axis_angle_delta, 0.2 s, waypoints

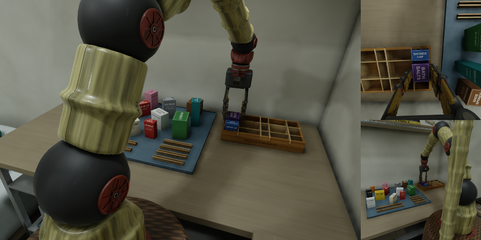R 632 -302 85, 0 0 -100, 19 98 0, 48. Base. Camera -209 -159 515, 87 7 -49, 9 -100 1

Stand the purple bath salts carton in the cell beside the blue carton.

position: 0.0 0.0 -0.4; rotation: -0.36 -0.93 0.02 0.1; gripper: 5.9
base: 0.0 0.0 0.0
